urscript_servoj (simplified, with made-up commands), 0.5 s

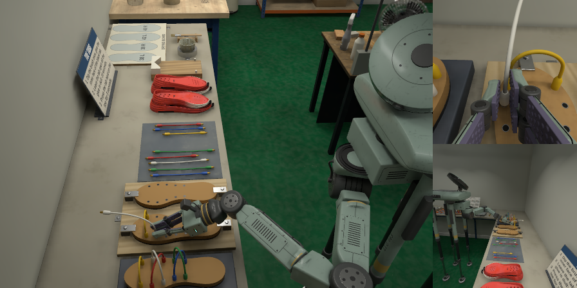R joints -74 91 91 130 -29 -58 104, 812 54 70, 91 -2 -42, -1 -100 2, 10. Torso joints 608. Base. Camera 736 752 1027, -9 -74 -66, -99 10 3
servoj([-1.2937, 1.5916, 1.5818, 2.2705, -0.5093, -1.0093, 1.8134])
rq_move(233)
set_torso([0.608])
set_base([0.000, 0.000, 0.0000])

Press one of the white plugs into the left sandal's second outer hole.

servoj([-1.2934, 1.5938, 1.5834, 2.2696, -0.5149, -1.0101, 1.8156])
rq_move(254)
